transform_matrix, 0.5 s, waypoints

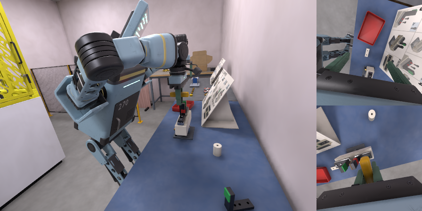R 455 -93 214, 0 1 -100, -1 -100 -1, 17. L 383 253 272, 0 -1 -100, 100 6 0, 110. Base. Camera 614 -677 430, -39 85 -35, 92 38 -10
right matrix: 1.000 -0.013 0.003 0.455 -0.013 -1.000 0.006 -0.093 0.003 -0.006 -1.000 0.214; gripper: 0.017
left matrix: -0.063 0.998 0.000 0.383 0.998 0.063 -0.009 0.253 -0.009 0.000 -1.000 0.272; gripper: 0.110
base: 0.000 0.000 0.000

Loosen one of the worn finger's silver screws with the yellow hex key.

right matrix: 0.427 0.904 -0.001 0.455 0.904 -0.427 0.006 -0.094 0.005 -0.003 -1.000 0.213; gripper: 0.000
left matrix: -0.072 0.997 -0.007 0.383 0.997 0.072 -0.016 0.252 -0.015 -0.008 -1.000 0.272
base: -0.001 0.000 0.000
